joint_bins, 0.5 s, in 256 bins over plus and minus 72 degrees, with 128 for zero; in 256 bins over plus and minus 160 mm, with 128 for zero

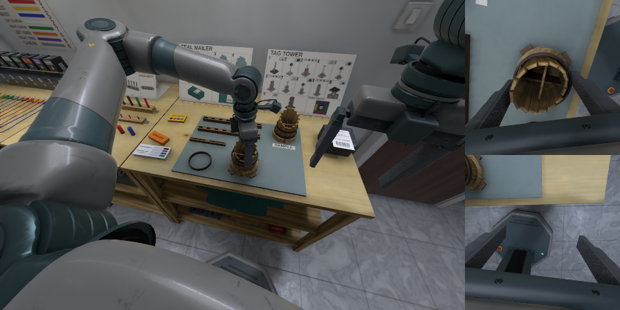R joints 108 35 -75 130 -62 99 -81, 399 -130 244, 0 0 -100, 0 -100 0, 128. L joints 105 36 -104 123 97 -77 25, 496 130 83, 2 -4 -100, -87 -50 0, 100. Torso joints 598. Base. Camera 127 29 520, 60 24 -76, 37 -93 0

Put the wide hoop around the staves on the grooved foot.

128 128 128 128 128 128 128 255 127 127 127 128 127 128 128 180 128 128 128 128
